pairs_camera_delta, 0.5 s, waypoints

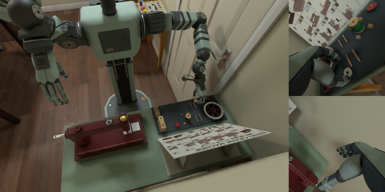R -246 -25 453, 0 53 85, 24 82 -51, 81, tips 13 -10 103, 18 89 104, 3 90 105, -11 90 102. L 331 16 929, 0 53 85, -38 -79 49, 41, tips 13 -13 104, 20 -66 105, 6 -66 106, -8 -34 55. Base. Camera 849, 0 -53 -85

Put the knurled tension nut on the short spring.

R: position x=+0 y=+0 z=+0 | L: position x=+6 y=+0 z=+5 rotation rx=+0.1 ry=+0.0 rz=-0.3 grip=+1 thumb thumb_x=+0 thumb_y=+0 thumb_z=+0 index index_x=+0 index_y=+0 index_z=+0 middle middle_x=+0 middle_y=+0 middle_z=+0 ring ring_x=+0 ring_y=-1 ring_z=-1 | base forward=+0 left=+0 turn_left=+0.0
